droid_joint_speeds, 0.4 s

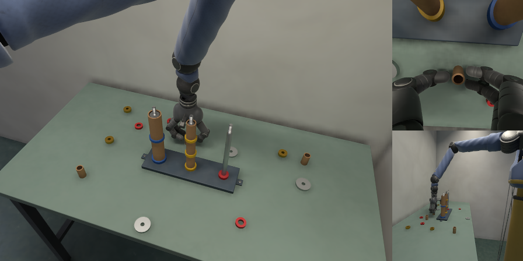R joints 31 99 -91 95 -30 3 58, 254 -877 30, 0 0 -100, 87 49 0, 30, tips 0 -27 158, 15 25 160, -15 26 160. Torso joints 848. Base. Camera -330 -358 859, 51 -49 -71, -68 -74 2

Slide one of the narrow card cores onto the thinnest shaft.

[-0.01, -0.01, -0.01, -0.01, 0.01, 0.00, 0.00, 0.80, 0.000, 0.000, 0.000, 0.000, 0.000, 0.000, 0.000, 0.000, 0.000, 0.000, 0.000, 0.000, 0.000]
